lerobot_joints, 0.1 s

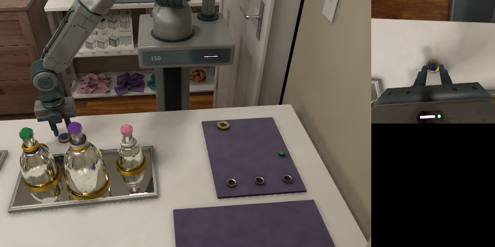R joints 19 61 -36 97 43 41 97, 422 -371 34, -10 -1 -99, -15 99 0, 31. Torso joints 601. Base. Camera 1304 -46 769, -77 6 -63, 7 100 0
{"j1.pos": 18.5, "j2.pos": 60.9, "j3.pos": -35.6, "j4.pos": 97.0, "j5.pos": 42.8, "j6.pos": 40.6, "j7.pos": 96.6, "grip.pos": 28, "t1.pos": 600.5, "forward.pos": 0.0, "left.pos": 0.0, "turn_left.pos": 0.0}

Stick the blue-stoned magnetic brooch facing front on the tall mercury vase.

{"j1.pos": 18.9, "j2.pos": 61.9, "j3.pos": -35.0, "j4.pos": 96.6, "j5.pos": 43.2, "j6.pos": 39.8, "j7.pos": 96.4, "grip.pos": 28, "t1.pos": 600.5, "forward.pos": 0.0, "left.pos": 0.0, "turn_left.pos": 0.0}
